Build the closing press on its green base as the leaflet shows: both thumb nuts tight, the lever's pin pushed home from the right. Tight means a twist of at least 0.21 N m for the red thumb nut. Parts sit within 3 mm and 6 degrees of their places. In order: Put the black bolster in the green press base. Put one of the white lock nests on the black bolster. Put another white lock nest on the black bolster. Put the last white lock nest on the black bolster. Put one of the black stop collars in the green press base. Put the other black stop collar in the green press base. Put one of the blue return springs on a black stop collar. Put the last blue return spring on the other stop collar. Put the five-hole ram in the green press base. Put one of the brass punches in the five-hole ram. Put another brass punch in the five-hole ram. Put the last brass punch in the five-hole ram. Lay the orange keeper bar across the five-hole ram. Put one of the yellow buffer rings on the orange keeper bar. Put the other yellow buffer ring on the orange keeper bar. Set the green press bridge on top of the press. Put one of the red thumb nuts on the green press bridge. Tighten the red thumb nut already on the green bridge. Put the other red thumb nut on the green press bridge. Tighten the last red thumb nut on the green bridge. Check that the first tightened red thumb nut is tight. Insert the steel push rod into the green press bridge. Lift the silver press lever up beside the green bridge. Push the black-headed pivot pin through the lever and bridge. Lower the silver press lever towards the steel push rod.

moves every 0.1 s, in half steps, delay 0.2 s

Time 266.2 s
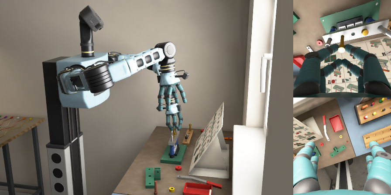C516 R526601581514598490443500418112t519434631i519566631m481566631r481434631e456565545 L537660668517598489549501587010t518512630i519486630m481493628r481505628e508582745

hold
L496518500
L496536500
L498548501
L498550501t500491496i500517492
L498542501
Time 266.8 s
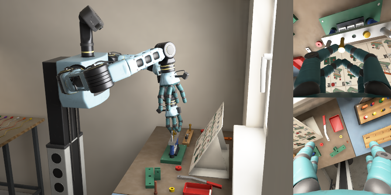C516 R526601581514598490443500418112t519434631i519566631m481566631r481434631e456565545 L536664668517598489549501587010t518512630i519486630m481493628r481505628e508583744

L496532502
L498518501
hold
L497502499
hold
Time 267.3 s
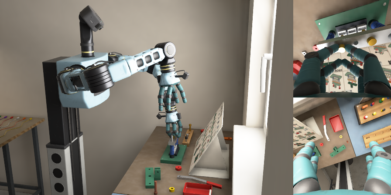C516 R526601581514598490443500418112t519434631i519566631m481566631r481434631e456565545 L537671668517598489549501587010t518512630i519486630m481493628r481505628e509587742

hold
Lt500493498i500513495m500506498r500494498
Lt500498499i500504498m500502499r500498499
Lt500501500i500499500m500499500r500501500
Lt500503500i500497500m500497500r500503500
Lt500505500i500495500m500495500r500504500
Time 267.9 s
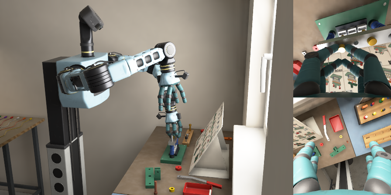C516 R526601581514598490443500418112t519434631i519566631m481566631r481434631e456565545 L536671668517598489549501587011t518513630i519485630m481493628r481506628e509587742

Li500496500m500496500
hold
Lt500503501i500497500
L499496503r500501500
L504476507
L512454519i500501500
